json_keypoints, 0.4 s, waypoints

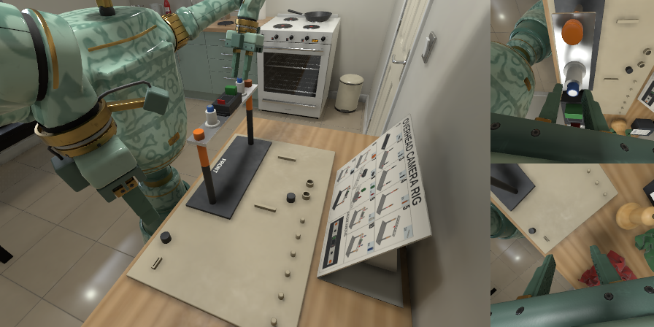R 432 -402 368, 7 12 -99, 89 -45 1, 54. L 343 158 339, -9 -31 -95, 97 -25 -1, 31. Base. Camera 677 -558 632, -33 69 -64, 92 38 -5
{"right": {"points": [424.2, -416.7, 486.9, 399.6, -385.4, 367.9, 465.3, -418.3, 368.3]}, "left": {"points": [353.7, 194.9, 452.2, 367.5, 151.8, 338.2, 318.5, 164.2, 338.8]}, "base": [0.0, 0.0, 0.000]}

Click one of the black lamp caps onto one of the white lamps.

{"right": {"points": [409.4, -375.5, 420.9, 383.6, -348.8, 301.0, 445.0, -389.3, 301.3]}, "left": {"points": [368.3, 235.2, 458.4, 378.5, 194.1, 343.3, 331.5, 212.8, 343.6]}, "base": [-0.1, -0.1, 0.000]}
